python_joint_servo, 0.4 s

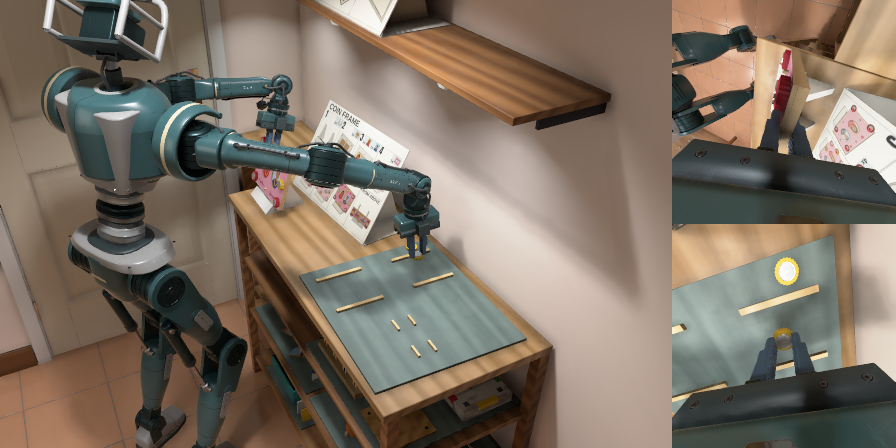R joints 91 76 -122 65 103 -58 -70, 408 -622 862, 6 -5 -100, 83 -55 8, 21. L joints 78 -10 -78 33 -92 103 -73, 502 -41 949, -37 -4 -93, 83 -45 -32, 12. Torso joints 441. Base. Camera -842 -1269 1879, 67 49 -55, 58 -81 -1
right.servo_j([1.582, 1.319, -2.134, 1.128, 1.793, -1.008, -1.224])
right.gripper.move(0.021)
left.servo_j([1.365, -0.182, -1.355, 0.568, -1.601, 1.791, -1.269])
left.gripper.move(0.012)
torso.move(0.441)
base.move(0.000, 0.000, 0.000)

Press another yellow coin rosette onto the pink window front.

right.servo_j([1.682, 1.430, -2.113, 1.675, 1.298, -1.016, -0.463])
right.gripper.move(0.000)
left.servo_j([1.354, -0.185, -1.361, 0.560, -1.606, 1.782, -1.275])
left.gripper.move(0.000)
